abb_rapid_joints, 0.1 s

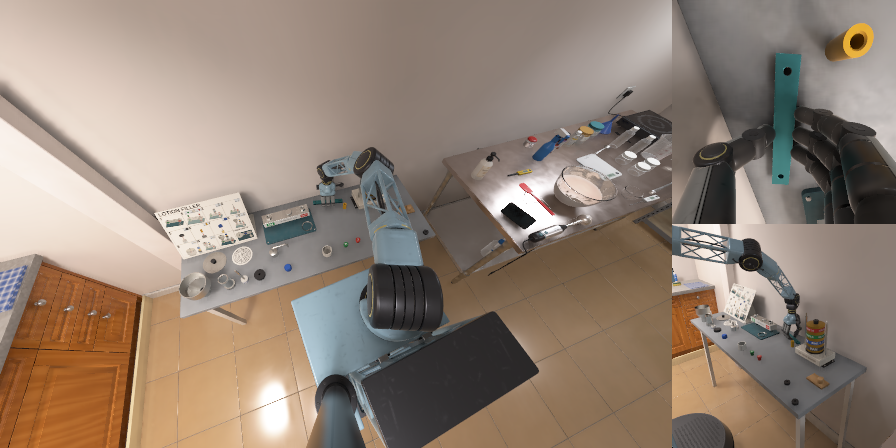R joints 26 98 39 51 -58 47 -147, 859 -127 24, 0 0 -100, -95 30 0, 22, tips 0 -24 174, 30 22 177, 0 21 177, -30 21 177. Torso joints 844. Camera 4 177 1200, 48 -20 -85, -39 -92 0
MoveAbsJ [25.9,98.0,38.8,51.0,-58.3,46.7,-146.6], vmax, fine, tool0;
g_MoveTo 21.7;
Set_thumb [0.0,-23.6,174.5];
Set_index [30.3,21.6,177.1];
Set_middle [0.0,21.4,177.4];
Set_ring [-30.3,21.2,177.3];
Set_torso [843.6];

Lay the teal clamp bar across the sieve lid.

MoveAbsJ [27.0,93.8,37.7,56.7,-58.3,45.6,-142.6], vmax, fine, tool0;
g_MoveTo 0.0;
Set_thumb [0.0,-0.3,164.9];
Set_index [30.3,9.1,173.2];
Set_middle [0.0,8.6,173.5];
Set_ring [-30.3,8.7,173.4];
